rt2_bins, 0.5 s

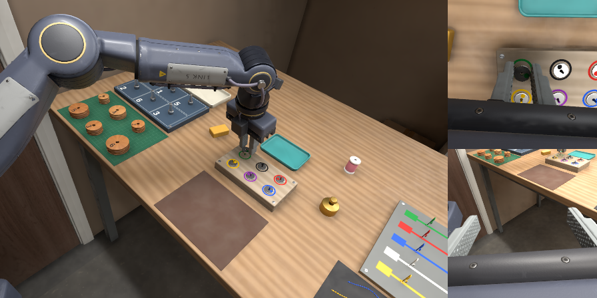R 463 -26 147, -20 94 -26, 98 22 2, 110. L 528 591 54, 11 14 -98, 76 -65 0, 21. Camera 471 54 536, 0 73 -69, 99 11 12

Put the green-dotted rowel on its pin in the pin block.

0 128 128 128 128 128 128 0 128 128 121 128 128 128 230
